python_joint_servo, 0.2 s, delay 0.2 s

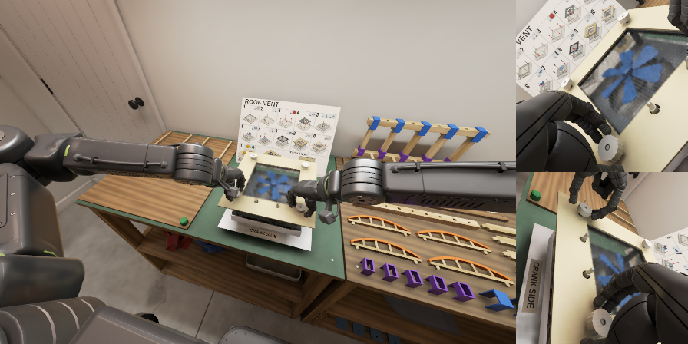R joints 111 37 -115 124 73 -40 42, 433 -15 145, 1 0 -100, 58 82 1, 34, tips 12 16 104, 19 62 105, 5 62 105, -8 34 55, -18 33 50. L joints 108 63 -109 138 58 -68 72, 433 174 154, 0 0 -100, -98 18 0, 31, tips 12 -17 104, 20 -61 105, 5 -61 105, -8 -34 56, -18 -33 50. Torso joints 727. Base. Camera 130 22 543, 71 19 -68, 26 -97 0
right.servo_j([1.943, 0.642, -2.001, 2.157, 1.270, -0.698, 0.734])
right.gripper.move(0.034)
right.move_thumb(0.012, 0.016, 0.104)
right.move_index(0.019, 0.062, 0.105)
right.move_middle(0.005, 0.062, 0.105)
right.move_ring(-0.008, 0.034, 0.055)
right.move_little(-0.018, 0.033, 0.050)
left.servo_j([1.889, 1.101, -1.905, 2.406, 1.012, -1.179, 1.264])
left.gripper.move(0.031)
left.move_thumb(0.012, -0.017, 0.104)
left.move_index(0.020, -0.061, 0.105)
left.move_middle(0.005, -0.061, 0.105)
left.move_ring(-0.008, -0.034, 0.056)
left.move_little(-0.018, -0.033, 0.050)
torso.move(0.727)
base.move(0.000, 0.000, 0.000)

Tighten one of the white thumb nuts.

right.servo_j([1.932, 0.630, -2.034, 2.146, 1.240, -0.674, 0.748])
right.gripper.move(0.030)
right.move_thumb(0.013, 0.019, 0.104)
right.move_index(0.020, 0.061, 0.105)
right.move_middle(0.005, 0.060, 0.104)
left.servo_j([1.889, 1.096, -1.904, 2.396, 1.020, -1.176, 1.257])
left.gripper.move(0.032)
left.move_thumb(0.013, -0.017, 0.104)
left.move_ring(-0.009, -0.034, 0.056)
torso.move(0.725)
